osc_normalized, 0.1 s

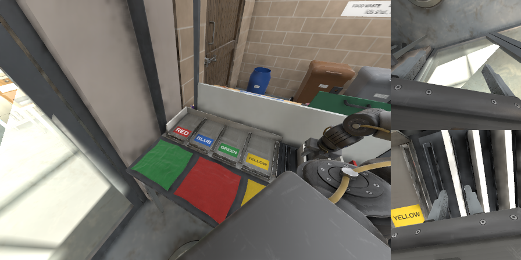R 153 -727 107, 15 -26 -96, -87 -49 0, 34. L 354 436 335, 0 0 -100, 0 100 0, 110. Base. Head -32 43. Camera 120 -44 643, 62 -38 -68, -52 -85 0

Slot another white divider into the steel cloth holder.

[-0.003, -0.004, -0.090, 0.000, 0.000, 0.000, 0.39, 0.000, 0.000, 0.000, 0.000, 0.000, 0.000, -1.00, 0.000, 0.000, 0.000, 0.000, 0.000]
